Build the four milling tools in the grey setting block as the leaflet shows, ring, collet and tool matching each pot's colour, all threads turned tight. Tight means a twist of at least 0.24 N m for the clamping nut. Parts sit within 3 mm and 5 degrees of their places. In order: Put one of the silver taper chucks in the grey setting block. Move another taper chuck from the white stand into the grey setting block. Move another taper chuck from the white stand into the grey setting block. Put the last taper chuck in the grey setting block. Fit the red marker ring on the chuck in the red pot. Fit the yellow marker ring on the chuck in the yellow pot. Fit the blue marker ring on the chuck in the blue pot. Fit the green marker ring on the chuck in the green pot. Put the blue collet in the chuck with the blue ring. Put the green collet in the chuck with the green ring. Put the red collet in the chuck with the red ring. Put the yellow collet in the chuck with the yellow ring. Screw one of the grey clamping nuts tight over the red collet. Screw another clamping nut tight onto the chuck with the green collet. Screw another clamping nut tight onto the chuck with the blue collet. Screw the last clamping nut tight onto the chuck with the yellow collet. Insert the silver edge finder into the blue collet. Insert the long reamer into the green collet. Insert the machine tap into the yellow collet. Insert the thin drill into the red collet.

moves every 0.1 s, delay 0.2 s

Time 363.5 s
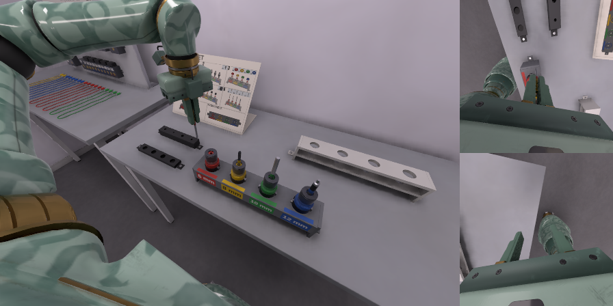C546 R614568231500600500492500400055e622539164 L476562338499600501579500561005e406515319 E528546

L514499483500503500500
L507500491
hold
L500500499
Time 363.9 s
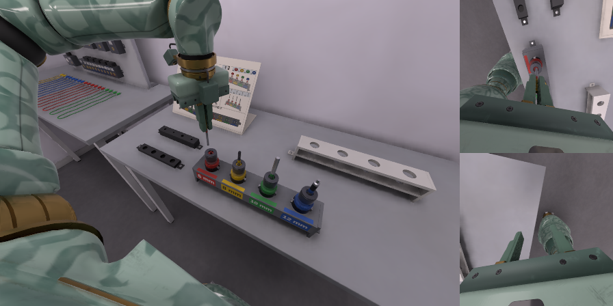C546 R614568231500600500492500400055e622539164 L484560327499600501582500557005e413511321 E528546

hold
L500501500
L500507500
L500513499499500499500
L500513499
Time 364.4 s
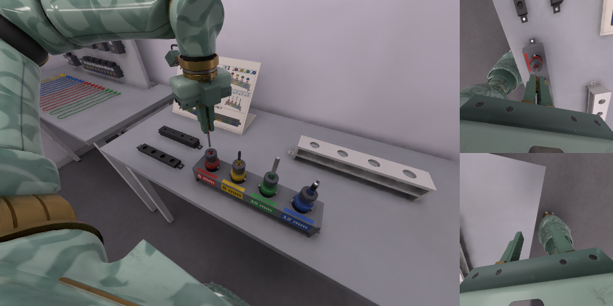C546 R614568231500600500492500400055e622539164 L485560327499600501582500557005e413511321 E528546

L500510500
L500507500
L500507499
L500511499
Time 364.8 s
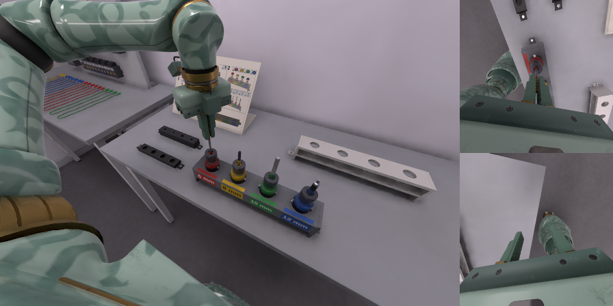C546 R614568231500600500492500400055e622539164 L485566327500600500582500557005e413514322 E528546

L499516500
L499517500
L500516500
L500511500
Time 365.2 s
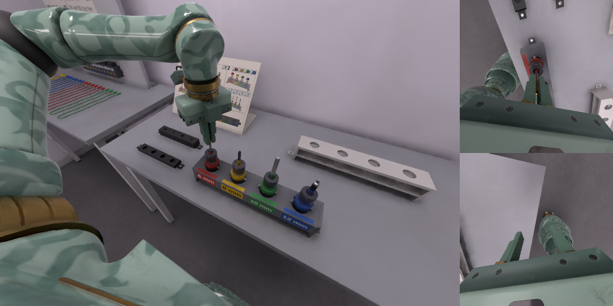C546 R614568231500600500492500400055e622539164 L485570326500600500582500557005e413516323 E528546

L500507500
hold
hold
hold
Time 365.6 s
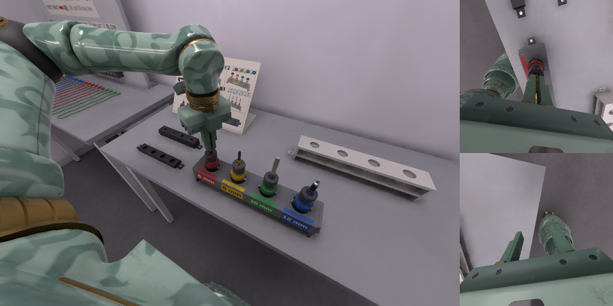C546 R614568231500600500492500400055e622539164 L485576327500600500582500557005e413519324 E528546

L499501500500500500521
hold
hold
L500500499
L500494499
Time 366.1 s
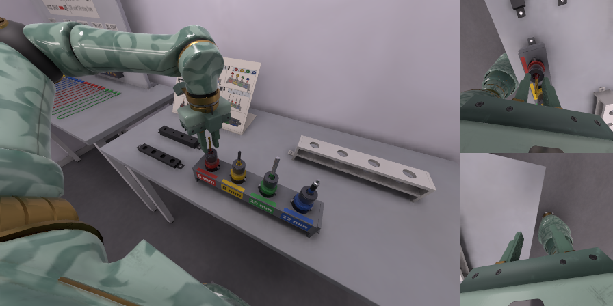C546 R614568231500600500492500400055e622539164 L485576327500600500582500557024e412519324 E528546

L500485499
L498474500
L495464500500498500500
L483466499500495500500
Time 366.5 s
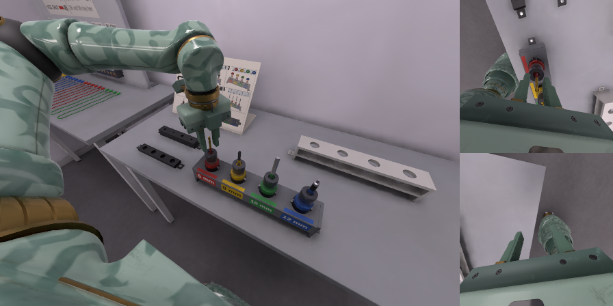C546 R614568231500600500492500400055e622539164 L485574326500600500582500557026e412518323 E528546

L464479499500492501500
L450492499500489501500
L445500499500488500500
L445504498500488500540
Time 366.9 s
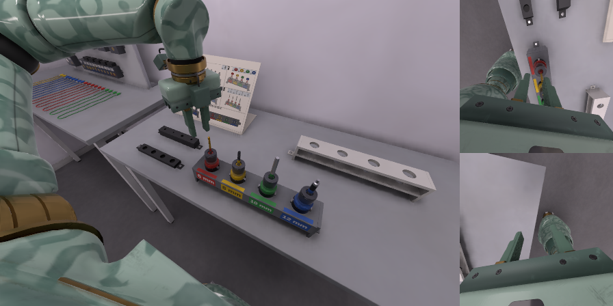C546 R614569231500600501492500400055e622539164 L477561326500600500578500562026e405515319 E528546

L446507498500489501540
L450510498499489502527
L454514498499490502500
L463516498500491501500
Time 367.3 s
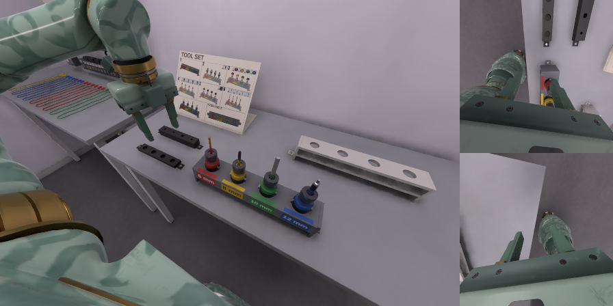C546 R614568231500600501492501400055e622539164 L454562326501600501566499575066e387527306 E528546

L476515499500493501500
L487511499
L495506500
hold
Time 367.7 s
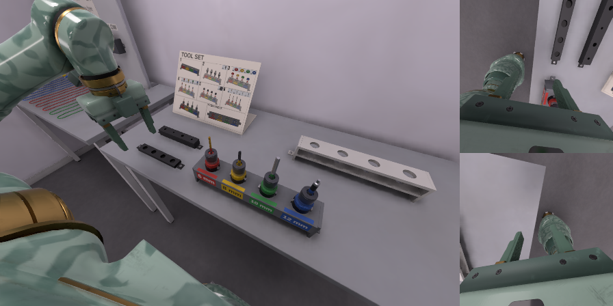C546 R614568231500600501492501400055e622539164 L439568325501600500556499583070e378540297 E528546

hold
hold
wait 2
L500499499500499500500
hold
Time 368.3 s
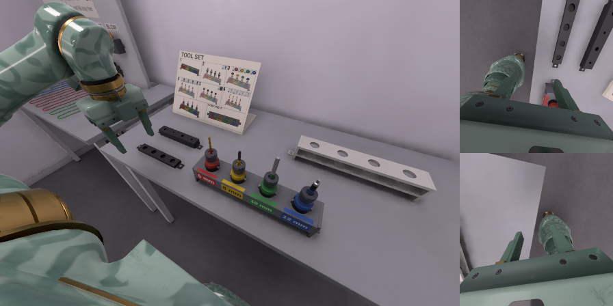C546 R614568231500600500492500400055e622539164 L438569325500600500555500583070e378542296 E528546

L500500500
hold
hold
hold
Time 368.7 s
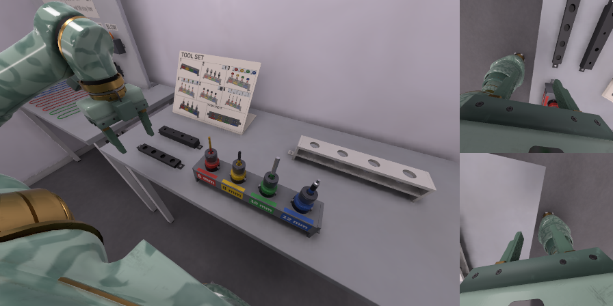C546 R614568231500600500492500400055e622539164 L438569325500600500555500584070e378542296 E528546

hold
hold
hold
hold
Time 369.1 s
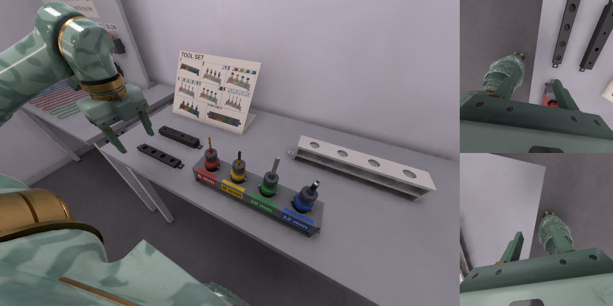C546 R614568231500600500492500400055e622539164 L438569325500600500555500584070e378542296 E528546

hold
hold
hold
hold
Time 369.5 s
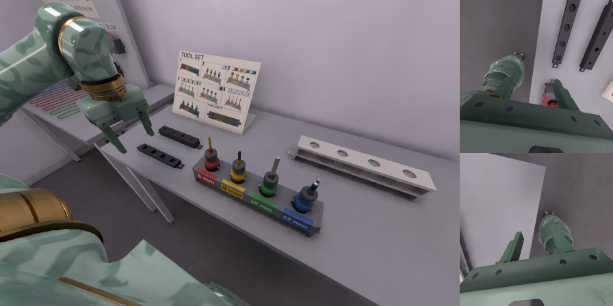C546 R614568231500600500492500400055e622539164 L438569325500600500555500584070e378542296 E528546

done
